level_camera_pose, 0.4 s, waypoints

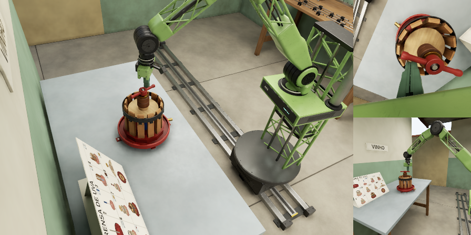R -85 768 962, 0 100 0, -20 0 -98, 0. Base. Camera 1819, 5 70 71, 100 -7 0
R479692491500600500480500402000 B500500500

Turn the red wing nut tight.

R485692475500600500480500402000
